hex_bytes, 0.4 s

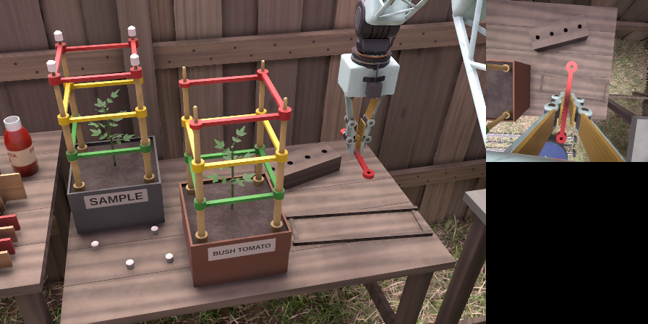R 305 714 1083, 1 100 1, 99 -1 13, 10. Base. Camera 1000, 1 58 81, 100 -1 0

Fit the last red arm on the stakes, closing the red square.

81052744580C8067E4FFF800800800
